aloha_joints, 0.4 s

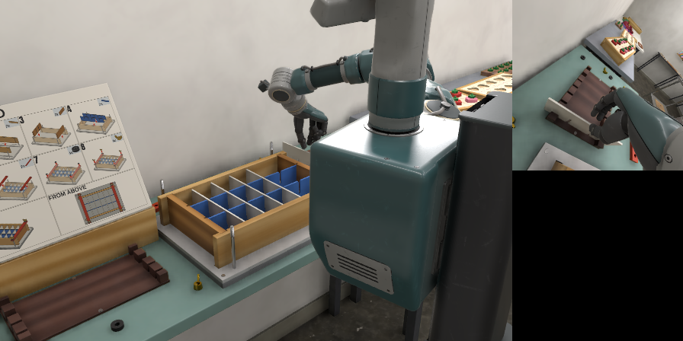R joints 106 58 -124 77 70 -90 119, 550 -500 81, 0 0 -100, -17 -99 0, 12, tips 15 33 124, 23 61 125, 6 60 125, -10 40 66, -21 39 59. Torso joints 648. Base. Camera -253 630 660, 60 -67 -43, -76 -65 -3
[1.856, 1.016, -2.169, 1.342, 1.217, -1.565, 2.082, 0.13, 0.015, 0.033, 0.124, 0.023, 0.061, 0.125, 0.006, 0.060, 0.125, -0.010, 0.040, 0.066, -0.021, 0.039, 0.059, 0.648, 0.000, 0.000, 0.000]

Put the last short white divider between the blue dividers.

[1.826, 1.016, -2.164, 1.335, 1.212, -1.536, 2.095, 0.12, 0.015, 0.034, 0.124, 0.023, 0.060, 0.125, 0.006, 0.060, 0.125, -0.010, 0.040, 0.066, -0.021, 0.039, 0.060, 0.648, 0.000, 0.000, 0.000]
